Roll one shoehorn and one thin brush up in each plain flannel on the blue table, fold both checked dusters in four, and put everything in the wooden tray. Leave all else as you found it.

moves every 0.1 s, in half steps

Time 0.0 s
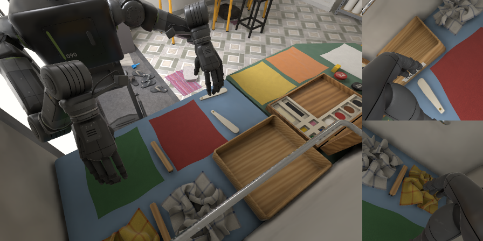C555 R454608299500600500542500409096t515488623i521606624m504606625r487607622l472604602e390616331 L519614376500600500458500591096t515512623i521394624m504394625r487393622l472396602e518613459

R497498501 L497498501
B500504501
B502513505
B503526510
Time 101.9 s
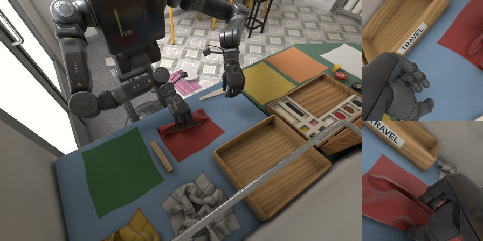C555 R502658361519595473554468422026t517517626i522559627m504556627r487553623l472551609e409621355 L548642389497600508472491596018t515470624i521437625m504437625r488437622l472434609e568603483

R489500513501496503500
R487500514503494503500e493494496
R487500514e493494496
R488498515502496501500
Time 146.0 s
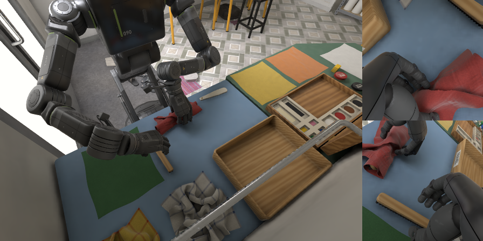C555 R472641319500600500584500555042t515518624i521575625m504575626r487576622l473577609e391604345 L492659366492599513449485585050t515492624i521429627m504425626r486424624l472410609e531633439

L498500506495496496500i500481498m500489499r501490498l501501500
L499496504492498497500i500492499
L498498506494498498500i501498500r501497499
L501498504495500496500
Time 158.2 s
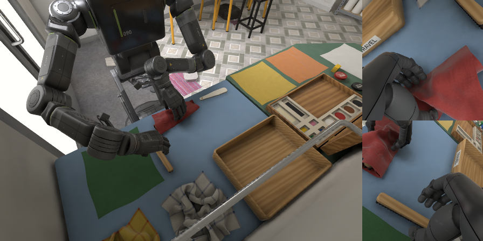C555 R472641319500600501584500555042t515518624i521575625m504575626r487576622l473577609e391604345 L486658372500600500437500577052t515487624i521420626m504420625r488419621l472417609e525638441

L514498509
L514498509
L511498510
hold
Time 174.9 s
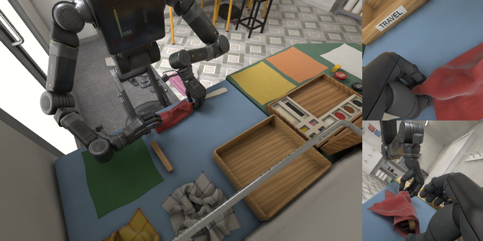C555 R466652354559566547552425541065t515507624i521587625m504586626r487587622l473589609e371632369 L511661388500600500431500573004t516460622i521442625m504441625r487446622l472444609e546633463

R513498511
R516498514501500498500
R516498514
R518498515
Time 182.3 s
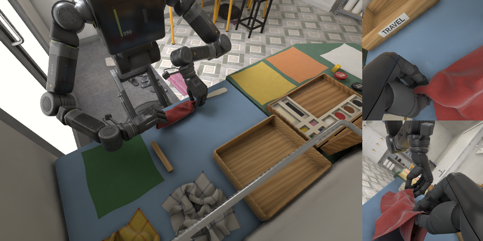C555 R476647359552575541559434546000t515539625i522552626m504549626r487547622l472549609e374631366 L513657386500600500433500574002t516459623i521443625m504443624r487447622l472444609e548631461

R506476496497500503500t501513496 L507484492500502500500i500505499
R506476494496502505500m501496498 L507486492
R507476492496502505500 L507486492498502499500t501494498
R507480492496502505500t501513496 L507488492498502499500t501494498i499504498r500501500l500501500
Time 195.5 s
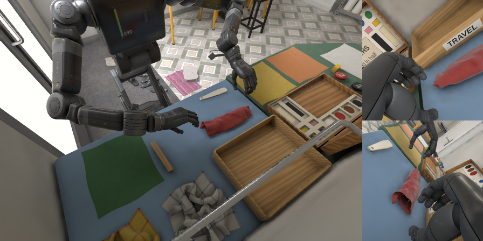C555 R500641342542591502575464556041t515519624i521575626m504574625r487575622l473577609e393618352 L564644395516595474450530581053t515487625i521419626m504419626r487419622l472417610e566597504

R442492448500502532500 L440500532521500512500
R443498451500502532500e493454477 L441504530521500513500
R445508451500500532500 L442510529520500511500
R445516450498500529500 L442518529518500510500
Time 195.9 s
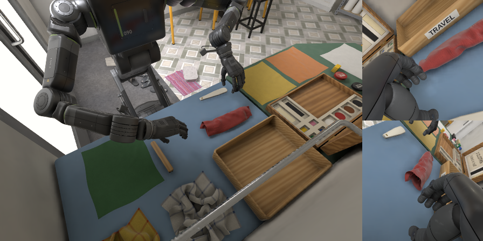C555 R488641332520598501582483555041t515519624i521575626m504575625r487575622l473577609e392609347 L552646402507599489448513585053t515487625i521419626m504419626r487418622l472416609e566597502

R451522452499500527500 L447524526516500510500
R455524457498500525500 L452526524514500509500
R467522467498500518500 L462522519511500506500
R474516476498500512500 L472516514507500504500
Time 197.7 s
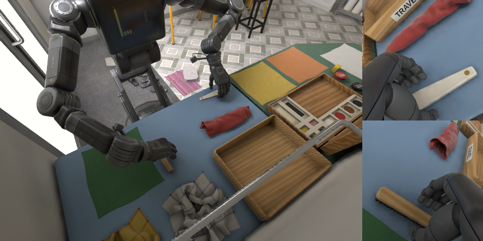C555 R477657321500600500583500556041t515519624i521575626m504575625r487575622l473577609e396609347 L540660408500600500453500588053t515487625i521419626m504419626r487418622l472416609e564604501

L497506501
R497500501
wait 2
Lm501500500
Rt500506500i500495500m500495500r500495500l500496500 Lt500494500i500505500m501505500r500505500l500504500
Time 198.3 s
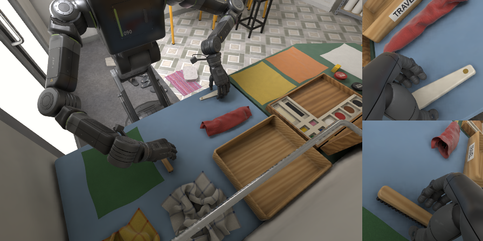C555 R477658321500600500583500556041t515519624i521575626m504575625r487575622l473577609e396609347 L540661408500600500454500589053t515487625i521419626m504419626r487418622l472416609e564604501

hold
Ri500495500m500495500r500495500l500496500 Li500505500m500505500r500505500
Rt500504500i500494500m500495500r500495500l500496500 Lt500496500i500506500m500505500r500505500l500504500
Rt500504500i500494500m500495500r500495500l500495500 Lt500496500i500506500m500505500r500505500
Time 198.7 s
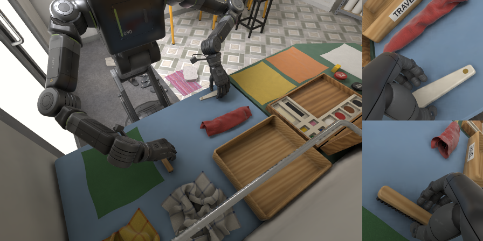C555 R477658321500600500583500556029t515525624i521569626m504569625r487570622l473573609e396609347 L540661408500600500454500589042t515481625i521424626m504424626r487424622l472421609e564604501

Ri500494500m500495500r500495500 Lt500496500i500506500m500505500r500505500l500504500
Rt500504500i500494500m500495500r500495500l500495500 Lt500496500i500507500m500505500r500505500l500504500
Rt500504500i500494500m500495500r500495500l500495500 Lt500495500i500507500m500505500r500505500l500504500
Rt500501500i500494500m500495500r500494500l500495500 Lt499495500i500507500m500506500r500505500l500504500
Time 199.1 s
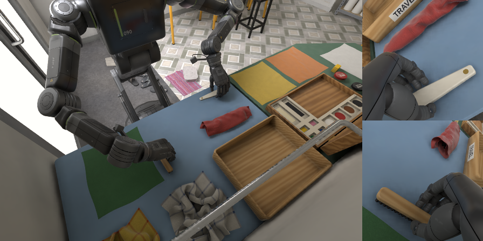C555 R477658321500600500583500556021t515528624i521563626m504563625r487564622l473567609e396609347 L540661408500600500454500589033t516477625i521430626m504430626r487430622l472425609e564604501

Ri500498500m500499500r500493500l500493500 Lt499495500i500508500m500506500r500505500l500505500
Rt500508498i500496498m500500499l500494500 Lt500500499i500508499m500501499r500505500
Rt501515496i500495498m500499499r500498499l500495500 Lt500495499i500504499m500501499r500507500l500507500
Rt501518495i500493497m500497498r500498499 Lt501488497i500504498m500502499l500508500
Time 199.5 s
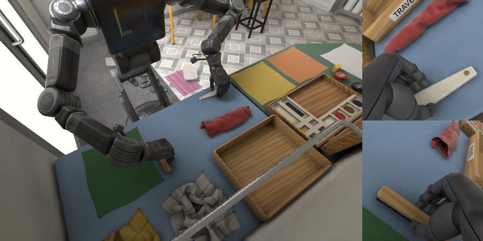C555 R477658321500600500583500556019t516528624i521561626m504562625r487559622l473559609e396609347 L540661408500600500454500589027t515477625i521437626m504434625r487436622l472432610e564604501

Rt501516496r501497499 Lt501481496i500506498m500504499r500502499
Rt500515496i499490497r501497499l500499500 Lt501481495i500507498r500503499
hold
Lt500484496r501503499
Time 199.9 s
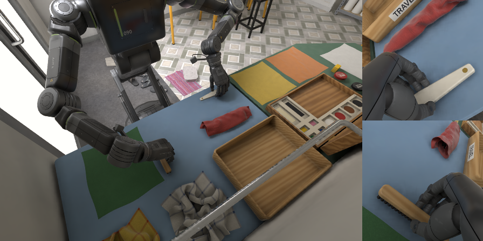C555 R477658321500600500583500556017t516529624i521561626m504561625r488559622l473558609e396609347 L540661408500600500454500589025t516475624i521436626m504434625r487436622l472438609e564604501

Li499508497
hold
L498498499
R500490500 L498490499
R497482501 L497480497
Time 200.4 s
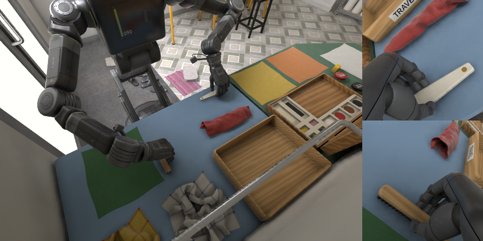C555 R477657321500600500583500556017t516529624i521562626m504561625r488559622l473558609e396609347 L540660408500600500454500589025t516475624i521435625m504434625r488437622l472438609e564604501

R497472501498502499500 L498470495
R496468501 L498464495500502500500
R496466501500502500500 L497462497m500505498r499500500
R495470502e492484493 L497466497
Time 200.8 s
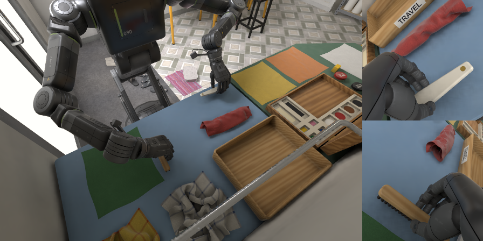C555 R477651321500600500583500555017t516529624i521561626m504561625r488559622l473558609e394607346 L540654407499600500455499589025t515474624i521435625m504434625r487438621l472438609e565602500

R497476503 L497474497
R497482501 L496480499
Rt498515496m500497500 L498488499
hold
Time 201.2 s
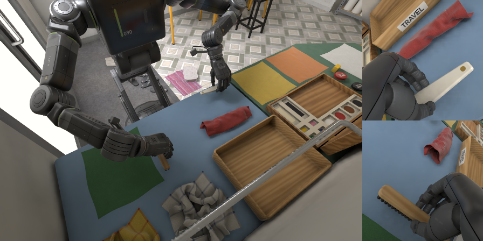C555 R476649321500600500583500555017t515529624i521561626m504561625r488559622l473558609e393605345 L539651406500600500455500589025t515474624i521435625m504434625r487438621l472438609e566601499

hold
hold
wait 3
R499498502 L499500502
hold
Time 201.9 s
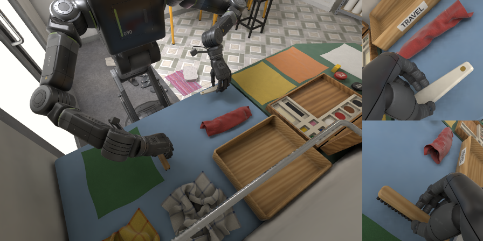C555 R477649321500600500583500555017t515529624i520561626m504561625r488559622l473558609e393605345 L540651406499600500455499589025t515474624i521435625m504434625r487438621l472438609e566601499

hold
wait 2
L499496497 B498500500
L501496492 B496501500
L501496490 B494502500
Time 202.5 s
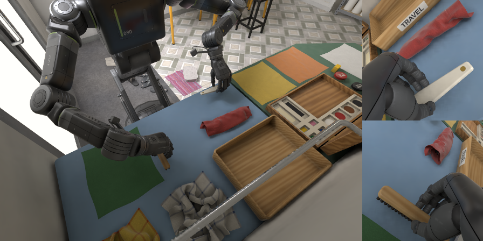C555 R476649322500600500583500555017t515529624i520561626m504561625r488559622l473558609e393605346 L540651406500600500455499589025t515474624i521435625m504434625r487438621l472438609e565602499

L502498488 B492502500
L504498482 B490502500
L505498479 B489503500
L507496475 B488503500
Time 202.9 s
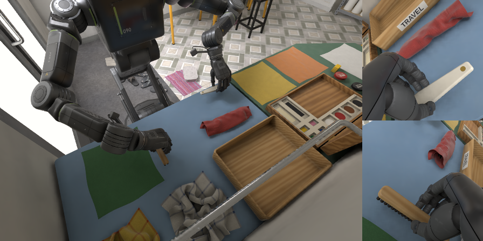C555 R475649326500600500583500555017t515529624i520561626m504561625r488559622l473558609e392605350 L539651406499600500455499589025t515474624i521435625m504434625r487438621l472438609e564604500

L507498473 B487503500
L507498473e502506475 B486503500
L506498470 B485504500
L508496471498502499500 B485504500
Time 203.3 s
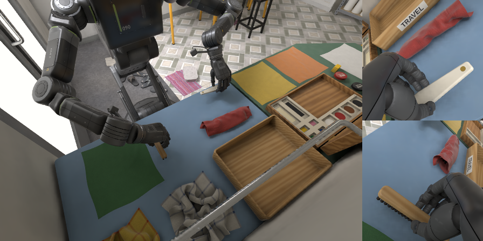C555 R473649332500600500583500555017t515529624i520561626m504561625r488559622l473558609e390605356 L539651406499600500455499589025t515474624i521435625m504434625r487438621l472438609e563606500

Ri500492497m501497498 L508498471 B485504500
L510498470t499484496i500508498m500506497r501500500 B485503500
L507498468 B485503500
L505496472 B486503500
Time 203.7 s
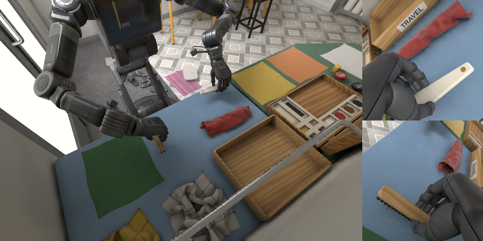C555 R471649339500600500583500555018t515529624i521561625m504561625r488560622l473558609e388605362 L539651406500600500456500590025t515474624i521435625m504434625r488437621l472438609e560608502

L505498474 B487504500
L508498477 B488503500
L506498481 B489503500
L504496482 B491502500
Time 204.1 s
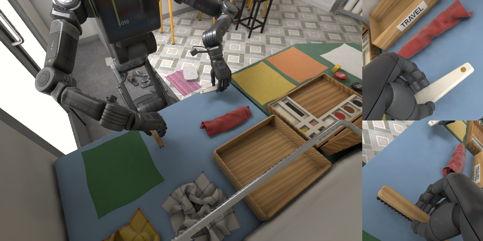C555 R469649344500600500583500555018t515529625i521561625m504561625r488560622l473558609e386605368 L540651407500600500456500590025t515474624i521435625m504434625r488437621l472438609e558609503

L501496485 B493502500
L501498490 B495501500
L502498494 B496501500
hold
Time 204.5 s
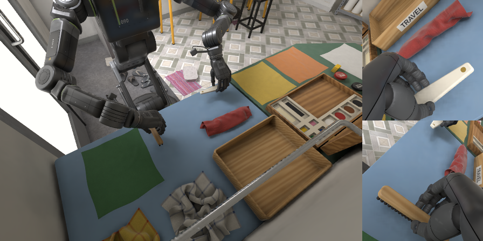C555 R469649346500600500583500555018t515529624i521561625m504561625r488560622l473558609e385605370 L539651407500600500456500590025t515474624i521435625m504434625r488437621l472438609e557610503

L498496499
hold
hold
hold
Lt501484496
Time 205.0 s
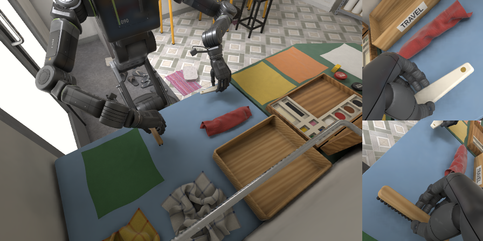C555 R469649346500600500583500555018t515529625i521561625m504561625r488560622l473558609e385605370 L539651407500600500456500590025t515474624i521435625m504434625r488437621l472438609e557610503

hold
hold
R491496495500510500500
R483494488500520500500t500515496i500492498m500497499
R475492481500530500500
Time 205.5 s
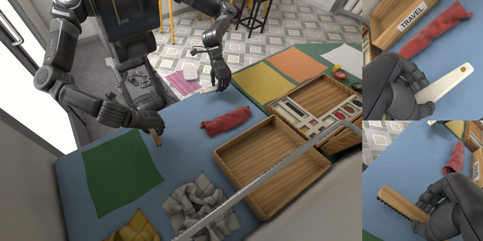C555 R467648345500600500587500550018t515529625i521561625m504561625r488560622l473558609e383605370 L539651407500600500456500590025t515474624i521435625m504434625r488437621l472438609e557610503

R470492475500536500500
R467492474500540500500
R467494474501540498500
R469496474500540500500
